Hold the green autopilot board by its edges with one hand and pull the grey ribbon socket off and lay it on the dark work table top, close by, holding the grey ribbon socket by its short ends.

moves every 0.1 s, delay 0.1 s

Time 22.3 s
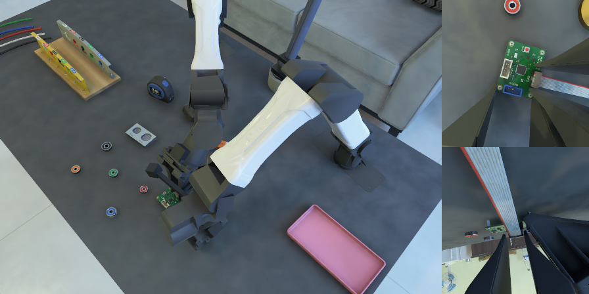C553 R468686354449570451568499427016 L474688348470592525570504571044

hold
R498500500 L502505502500499499500
R501489496497500501500 L503510497498498497500
R502475491494500501500 L504517490495497496500
R504463488491499501500 L504521486493496495500
R506452485488499501500 L504525482491496494500
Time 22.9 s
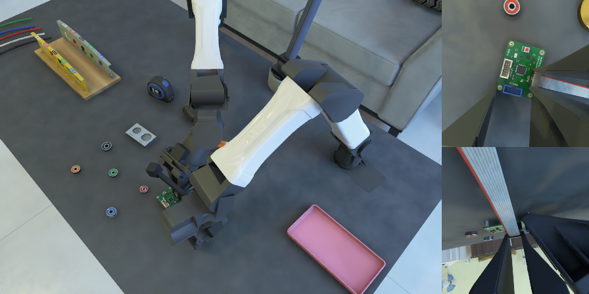C553 R469685354449571451569499427016 L475688347470592524569504572044

R509442481485499502500 L504528477489495493500
R511434479483498502500 L504530474487494493500
R513427478482498502500 L504532471486494492500
R514420476481498502500 L504533469485493492500
R515416475479497502500 L504535467484493492500
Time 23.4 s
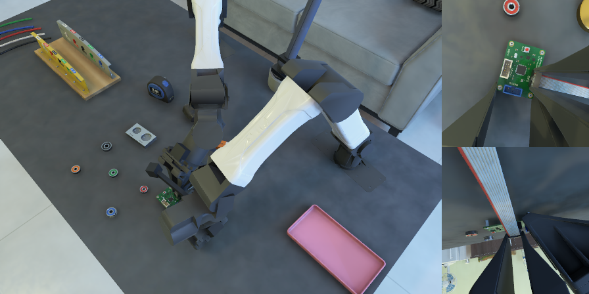C553 R469684354449571451569499427016 L475688347470592524569503573044

R516413473478497502500 L504537465483493492500
R514427478481498502500 L505537466484493492500
R506456488488500501500 L507537467484493491500
R498481497 L509538468485493490500
hold
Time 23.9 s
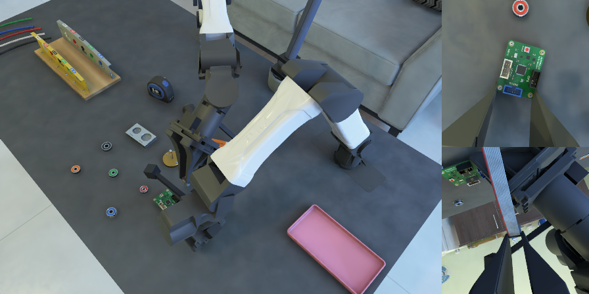C553 R475659347451558436571485432016 L473689345468593521567507574044

hold
hold
hold
R501503499502497501500 L510529481490497491500
R505503500503493501500 L508519491494499494500
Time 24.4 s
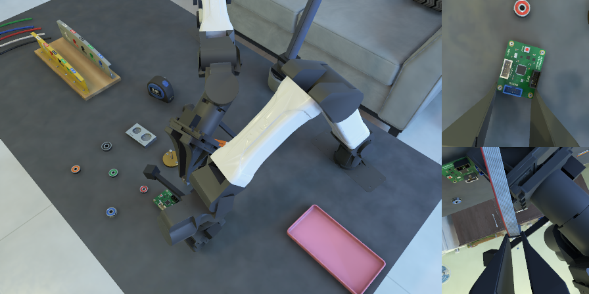C553 R475659347451558435572485432016 L473688345468592521567506574044

R507503500505489500500 L507510502499501496500
R511503501506486499500 L506501508503503497500
R516502501507483499500 L510495502502504497500
R516503501507482499500 L513491491500505497500
R514506501507482499500 L517490478498506499500
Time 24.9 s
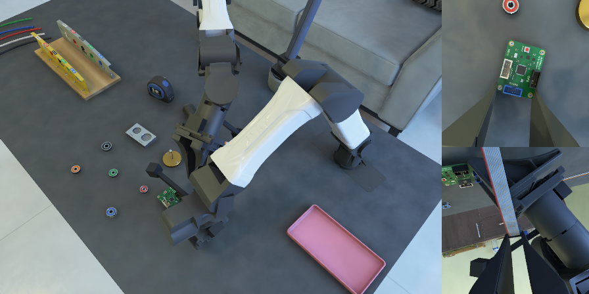C553 R481661348467566432586491450016 L476686347472592526571502571044

R512510501507483499500 L522492466498507499500
R508515501507483499500 L526494460498508499500
R505518500507483499500 L527497459499508499500
R503519500508482499500 L528499461500508499500
R503518500508482500500 L528501460501508499500
